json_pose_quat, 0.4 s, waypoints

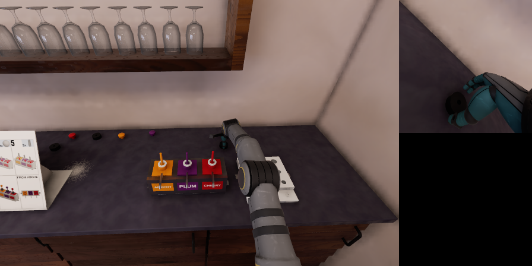R 731 3 32, 5 -1 -100, 99 -12 5, 60, tips 13 3 104, 17 76 106, 3 76 105. Base. Camera 26 156 662, 78 -3 -63, -4 -100 0
{"arm": {"position": [0.731, 0.003, 0.032], "rotation": [0.020, 0.748, 0.663, 0.017], "gripper": 0.060, "thumb": [0.013, 0.003, 0.104], "index": [0.017, 0.076, 0.106], "middle": [0.003, 0.076, 0.105]}, "base": [0.000, 0.000, 0.000]}

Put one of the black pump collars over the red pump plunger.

{"arm": {"position": [0.731, 0.003, 0.016], "gripper": 0.059, "index": [0.017, 0.076, 0.105], "middle": [0.003, 0.075, 0.105]}, "base": [0.000, 0.000, 0.001]}
